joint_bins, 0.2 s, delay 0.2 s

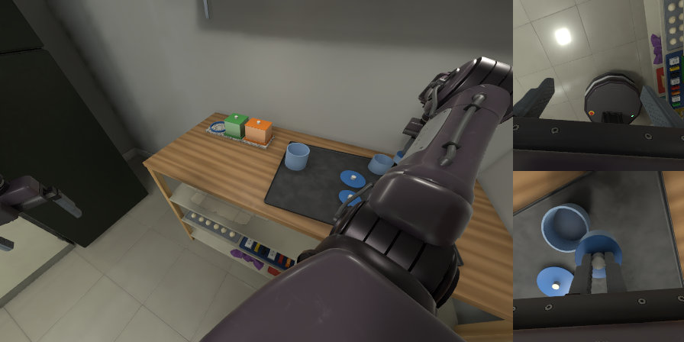R joints -5 115 -71 43 -34 69 -31, 112 -844 144, 0 0 -100, -99 -12 0, 15. L joints 126 18 -132 72 -73 41 138, 587 181 184, 0 0 -100, 0 -100 0, 110. Torso joints 699. Base. Head -42 44. Camera 116 -57 553, 53 -48 -70, -67 -74 0

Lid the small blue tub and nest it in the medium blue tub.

105 123 145 118 141 132 142 0 128 128 128 128 128 128 128 255 128 128 128 128 128 128
